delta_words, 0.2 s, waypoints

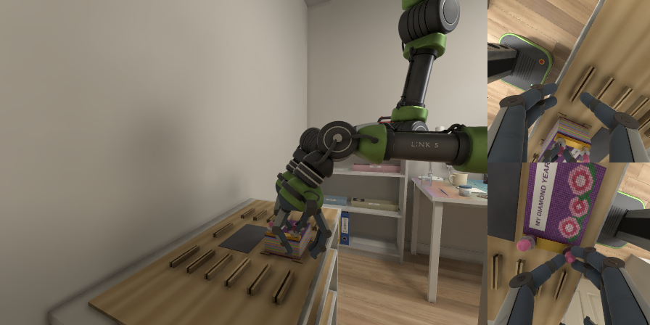R 133 251 607, 3 100 1, 99 -3 -11, 7, tips 0 -13 145, 12 12 147, -12 10 147. L 116 241 457, 0 100 0, -100 0 10, 34, tips 0 26 146, 12 -25 147, -12 -25 147. Base. Camera 357, 0 11 99, 100 3 0

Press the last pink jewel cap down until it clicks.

R down 1 near 1 close 7t500503499i500497499m500497499 L right 0 open 1t500500500i500500500m500500500 B500500500
